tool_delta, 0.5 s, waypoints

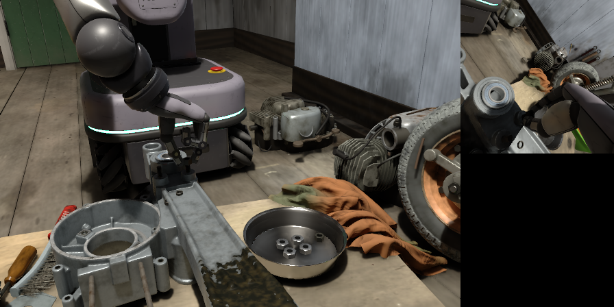R -75 246 566, 0 100 0, 88 0 47, 3, tips 14 29 104, 13 51 105, 5 37 55, -8 36 48. Camera 465, -1 39 92, 100 4 0

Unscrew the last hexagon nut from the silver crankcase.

R501500499500500633503t500497500i501501500m500500500r500499500
